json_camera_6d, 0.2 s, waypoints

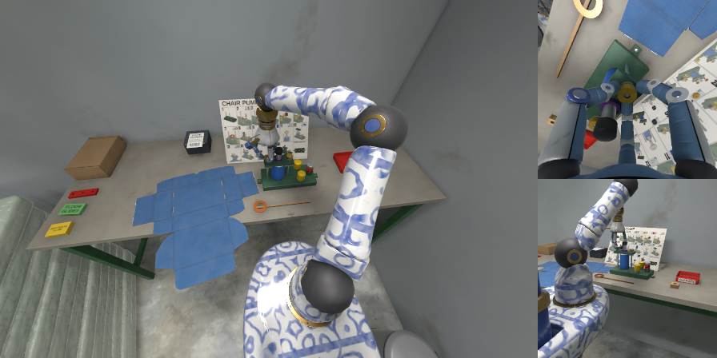R -6 -91 733, 0 62 79, -28 -76 59, 25, tips 0 -20 147, 19 11 147, -17 10 148. Base. Head -10 51. Camera 679, 0 -62 -78
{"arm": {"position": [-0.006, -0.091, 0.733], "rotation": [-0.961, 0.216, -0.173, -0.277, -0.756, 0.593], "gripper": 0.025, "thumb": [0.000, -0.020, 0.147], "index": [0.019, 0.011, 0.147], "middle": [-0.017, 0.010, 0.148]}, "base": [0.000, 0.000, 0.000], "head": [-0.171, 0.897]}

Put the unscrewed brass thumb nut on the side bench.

{"arm": {"position": [-0.006, -0.091, 0.733], "rotation": [-0.961, 0.216, -0.174, -0.277, -0.756, 0.593], "gripper": 0.021, "thumb": [0.000, -0.020, 0.146], "index": [0.014, 0.008, 0.147], "middle": [-0.017, 0.010, 0.146]}, "base": [0.000, 0.000, 0.000], "head": [-0.173, 0.894]}
